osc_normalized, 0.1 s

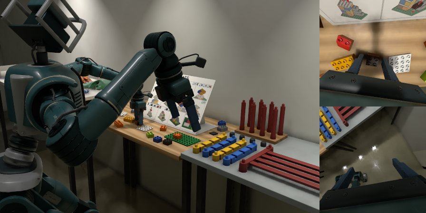R 348 -470 321, 34 0 -94, 0 -100 0, 110. L 515 408 22, 1 0 -100, 7 -100 0, 53. Base. Camera -17 -1174 584, 37 89 -28, 92 -39 -1

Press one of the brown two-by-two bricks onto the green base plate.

[0.000, 0.000, 0.000, 0.000, 0.000, 0.000, -1.00, 0.000, 0.000, 0.000, 0.000, 0.000, 0.000, 0.76, 0.000, 0.000, 0.000]
